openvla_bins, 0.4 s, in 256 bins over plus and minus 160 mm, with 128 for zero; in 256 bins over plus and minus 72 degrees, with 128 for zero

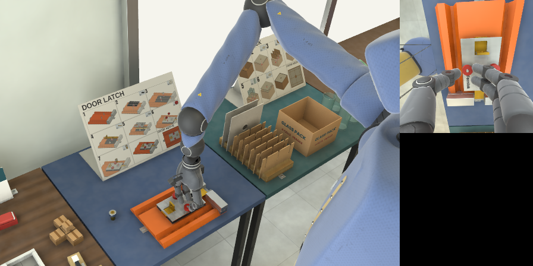R -39 239 1608, -6 76 64, -54 -57 62, 22, tips 0 -23 177, 15 22 178, -15 22 178. Base. Camera 1283, 7 -77 -64

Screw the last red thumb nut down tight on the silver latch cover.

127 136 135 128 127 127 37 128 128 128 128 128 128 128 128 128 128 128 128
